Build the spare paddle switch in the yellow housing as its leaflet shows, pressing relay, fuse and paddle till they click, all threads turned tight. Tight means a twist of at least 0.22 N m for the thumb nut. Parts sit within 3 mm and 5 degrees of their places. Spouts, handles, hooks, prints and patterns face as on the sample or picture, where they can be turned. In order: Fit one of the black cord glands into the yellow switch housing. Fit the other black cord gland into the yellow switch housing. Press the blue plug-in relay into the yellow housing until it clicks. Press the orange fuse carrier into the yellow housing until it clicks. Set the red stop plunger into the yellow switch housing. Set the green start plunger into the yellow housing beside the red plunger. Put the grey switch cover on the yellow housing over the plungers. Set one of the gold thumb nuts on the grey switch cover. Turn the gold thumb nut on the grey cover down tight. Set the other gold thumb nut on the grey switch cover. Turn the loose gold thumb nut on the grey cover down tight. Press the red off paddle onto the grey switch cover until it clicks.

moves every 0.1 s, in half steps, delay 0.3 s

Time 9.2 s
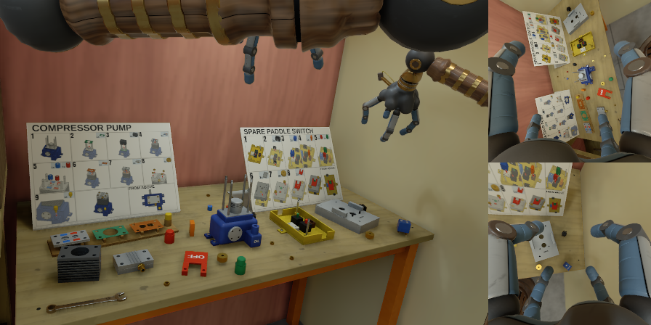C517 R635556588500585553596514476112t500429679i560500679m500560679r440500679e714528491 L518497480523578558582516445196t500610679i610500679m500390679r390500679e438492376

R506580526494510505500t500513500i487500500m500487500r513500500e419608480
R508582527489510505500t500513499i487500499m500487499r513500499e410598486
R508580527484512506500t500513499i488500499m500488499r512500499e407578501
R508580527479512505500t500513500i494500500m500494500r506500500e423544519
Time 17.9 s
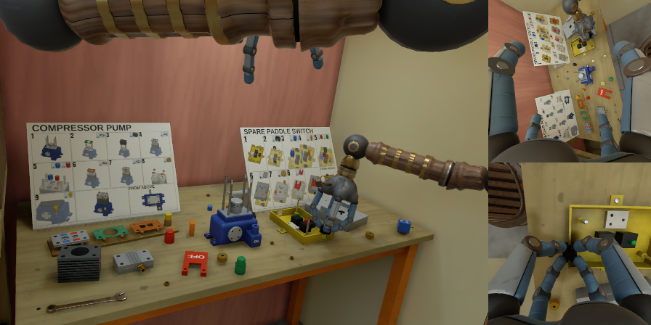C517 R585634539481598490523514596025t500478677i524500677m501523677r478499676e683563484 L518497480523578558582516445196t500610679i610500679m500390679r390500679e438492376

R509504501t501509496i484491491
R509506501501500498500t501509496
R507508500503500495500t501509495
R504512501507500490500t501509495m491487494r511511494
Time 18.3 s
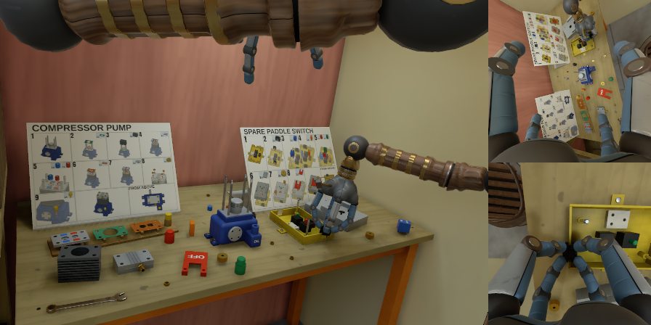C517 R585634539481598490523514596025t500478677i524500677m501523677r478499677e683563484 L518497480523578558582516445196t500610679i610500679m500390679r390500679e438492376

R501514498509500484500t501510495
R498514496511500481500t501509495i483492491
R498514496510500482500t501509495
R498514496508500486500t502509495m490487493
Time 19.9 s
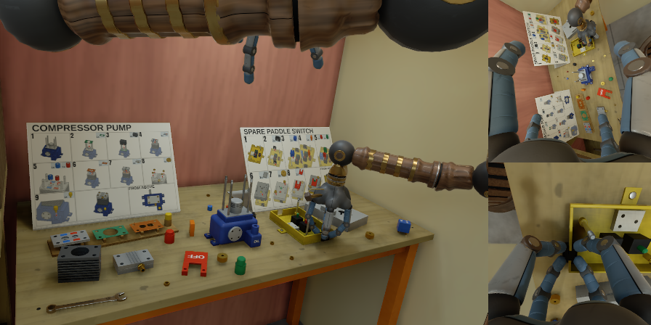C517 R584640538499600501524499597025t500478677i524499677m501523676r478499676e677563488 L518497480523578558582516445196t500610679i610500679m500390679r390500679e438492376

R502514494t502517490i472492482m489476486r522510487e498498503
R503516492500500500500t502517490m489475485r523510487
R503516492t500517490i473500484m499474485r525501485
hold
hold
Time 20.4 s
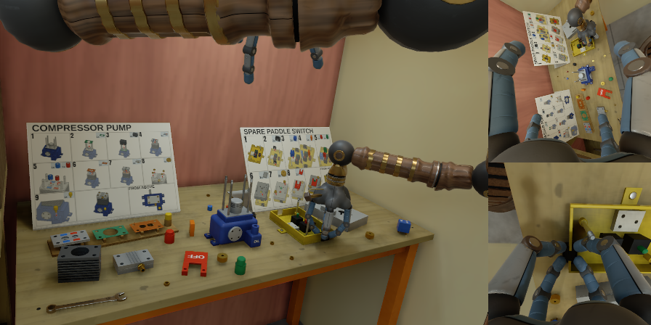C517 R584640538499600501524499597025t500478676i524500676m501523676r478499676e677563488 L518497480523578558582516445196t500610679i610500679m500390679r390500679e438492376

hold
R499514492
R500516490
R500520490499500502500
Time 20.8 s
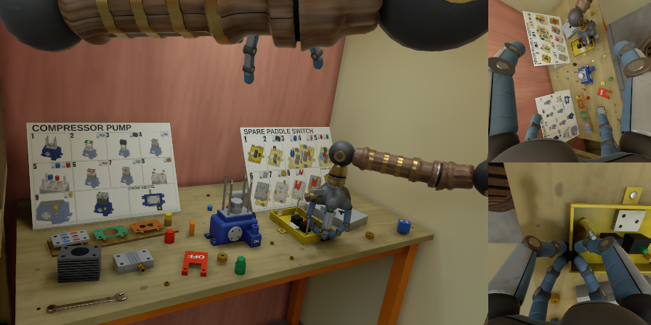C517 R584640538499600502524498597023t500479676i522504676m504522675r480498675e678563488 L518497480523578558582516445196t500610679i610500679m500390679r390500679e438492376

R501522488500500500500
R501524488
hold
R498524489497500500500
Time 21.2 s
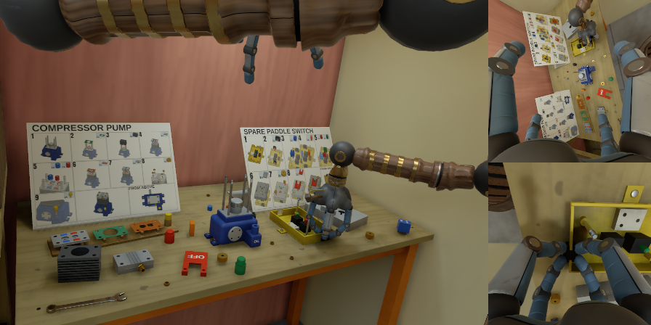C517 R585640538499600503524498597022t500480676i522504676m504521675r481498674e678563488 L518497480523578558582516445196t500610679i610500679m500390679r390500679e438492376

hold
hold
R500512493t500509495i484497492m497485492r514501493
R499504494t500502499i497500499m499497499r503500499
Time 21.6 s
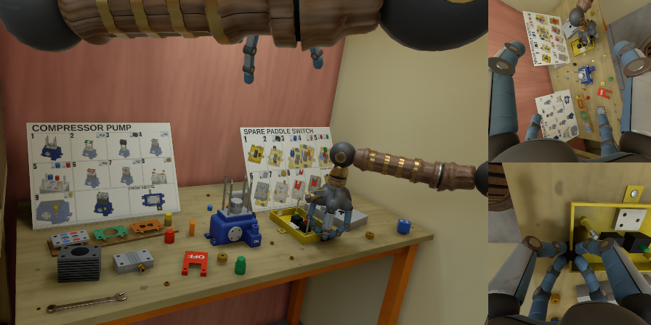C517 R585640538499600504524496597022t500480675i522505676m505522675r481498674e678563488 L518497480523578558582516445196t500610679i610500679m500390679r390500679e438492376

R501502496t500499500i501500500m500501500r499500500
Rt500499500i501500500m500501500r499500500
Rt500499500m500501500r499501500
Rr499501500
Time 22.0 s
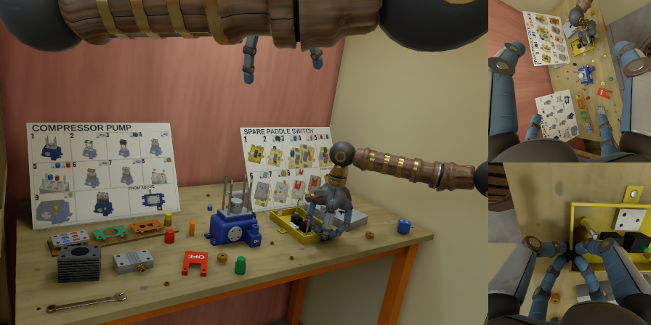C517 R585640538499600503524497597024t500479676i523505677m505523676r480497675e678563488 L518497480523578558582516445196t500610679i610500679m500390679r390500679e438492376

Rm499500500
Rt500500499i500498499
hold
Ri499498499m499499500
Rt500498500i501498500m499501500r498501500
hold
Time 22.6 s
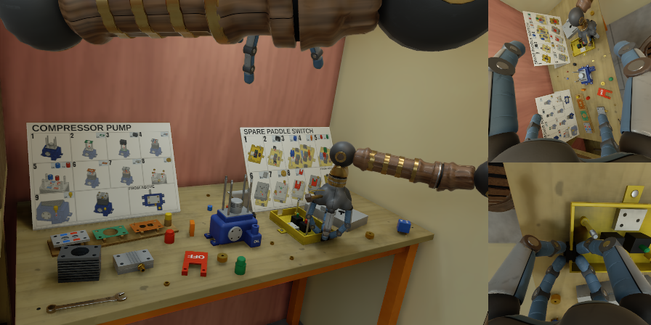C517 R585640538499600503524498597028t500476675i525505676m505524675r478498675e678563488 L518497480523578558582516445196t500610679i610500679m500390679r390500679e438492376

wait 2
Rm499500500
Rt500501500r500499500
Rm499500500
R500496497t500500501i500498500
R496482499t500499500
R492464504500496500500
R479444512500490500500m500499500
R466428520498482499500t500497501i502499501m499502501r496501502e474468558
R446426525498470499500t500495502i504498502m497504502r494502503e459456576
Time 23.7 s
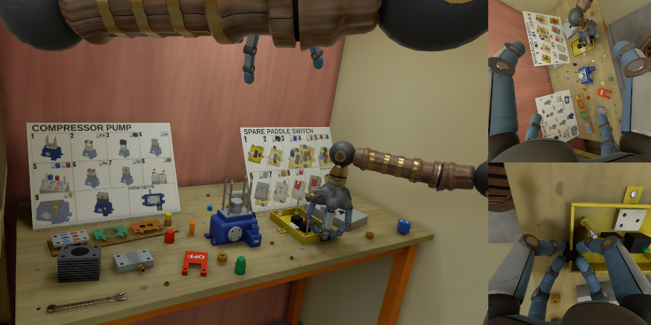C517 R584639538499600502524498597030t500476676i526504676m504526676r477498675e678563488 L518497480523578558582516445196t500610679i610500679m500390679r390500679e438492376

R430434529498464499500t500495502i504498502m497505502r493502503e444452583
R415452531500460500500t500496502i503498502m498504502r495501502e428454579
R407470532502458501500i502499501e418456572
R404484533502456501500m499502501e409458563
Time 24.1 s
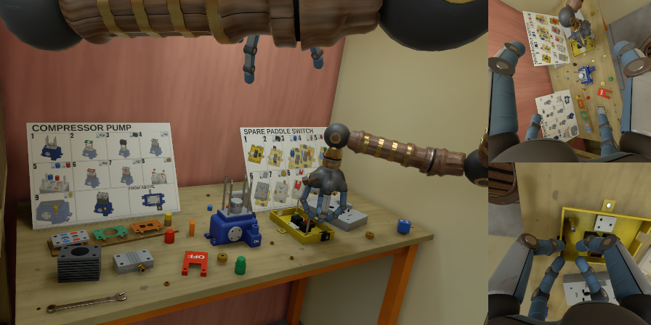C517 R577625542499600502510499600034t500473677i528502677m503527677r474498676e673556499 L518497480523578558582516445196t500610679i610500679m500390679r390500679e438492376

R402492532502456501500e405460555
R403502534502456501500i501500500r499501501e399460546
R404510535502456501500e396462537
R408520538502456501500e391466526
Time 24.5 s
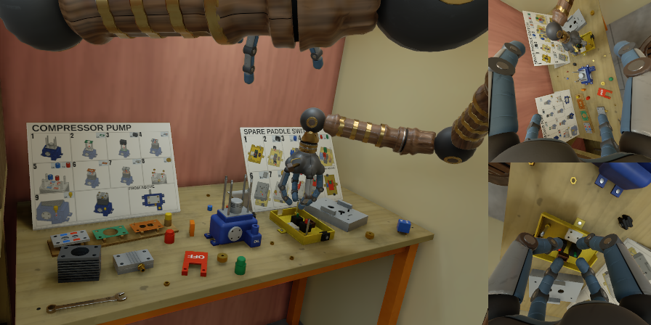C517 R554618551500600501474499597042t500469678i531500679m500531678r470499678e651544518 L518497480523578558582516445196t500610679i610500679m500390679r390500679e438492376

R413534534502458501500e391472516
R428546530502464501500
R445552523502472501500
R468546514502484501500
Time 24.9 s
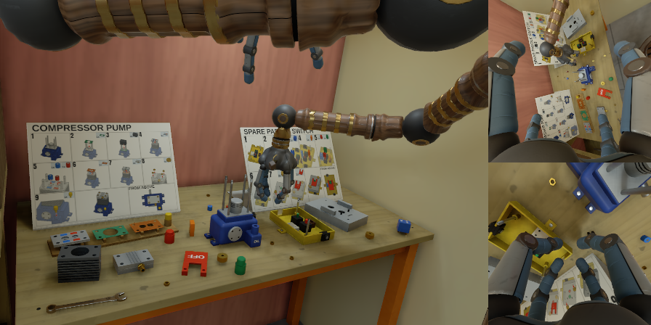C517 R533621559500600500444500583043t500469678i532500679m500532679r468500679e628536524 L518497480523578558582516445196t500610679i610500679m500390679r390500679e438492376

R489536505502494501500
R503520502
hold
R506498499502500501500
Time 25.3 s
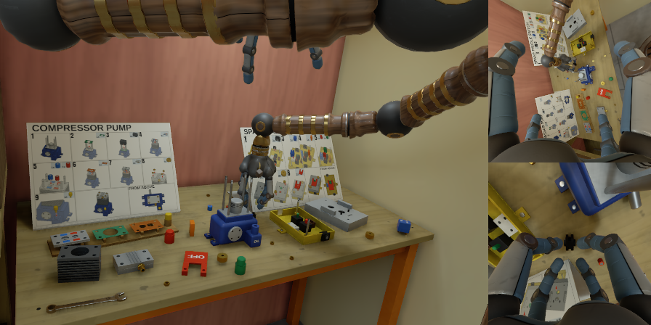C517 R522631564501600499430501571043t500469678i532500679m500532679r468500679e615536523 L518497480523578558582516445196t500610679i610500679m500390679r390500679e438492376

hold
R501502498
R502510497
R502518497
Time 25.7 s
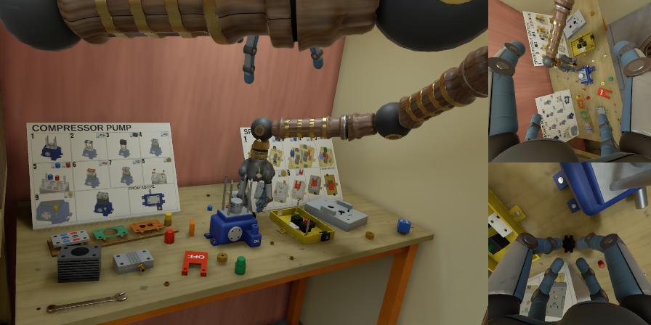C517 R522633564500600500430500571043t500469678i532500679m500532679r468500679e616537522 L518497480523578558582516445196t500610679i610500679m500390679r390500679e438492376

R502522497500498500500
R502524497t500502500i498500500m500498500r503500500
R502520497t500504500i495500500m500496500r505500500
R502514497m500495500r505500500
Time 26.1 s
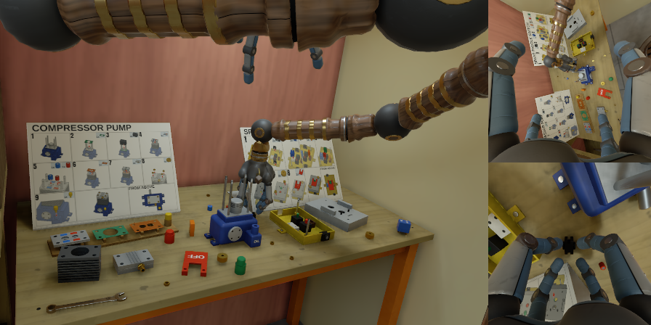C517 R522636564500600500430500571043t500469678i532500679m500532679r468500679e614538521 L518497480523578558582516445196t500610679i610500679m500390679r390500679e438492376

R503506500t500504500i495500500m500495500r506500500
R501502498t500504500i495500500m500495500
Rt500500499i498500499m500498499r502500499
Rt500504497i492500495m500492495r508500495
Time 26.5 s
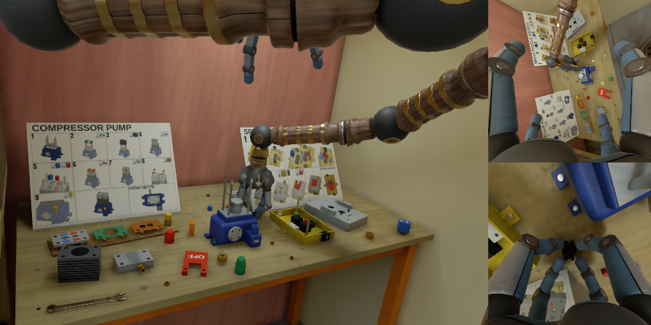C517 R523640564500600500429500570036t500472678i528500679m500529679r472500679e613539520 L518497480523578558582516445196t500610679i610500679m500390679r390500679e438492376

Rt500509495i486499492m499485492r515500491
Rt500512494i484499491m499484491r517501490
Rt500510495i486498493m498486493r515503492
Ri487495493m496489494r512505494
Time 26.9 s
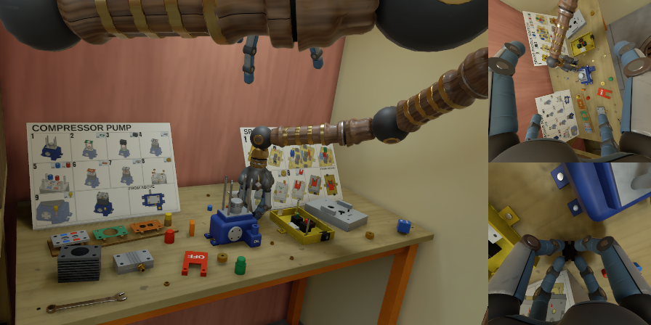C517 R522641564500600500429500570032t500474678i525501678m501525678r475500679e613540520 L518497480523578558582516445196t500610679i610500679m500390679r390500679e438492376

Rm495489494r512506494
Ri487494493
Ri487493493r512507494
hold
R504498498
Ri487492493m494489494r512508494
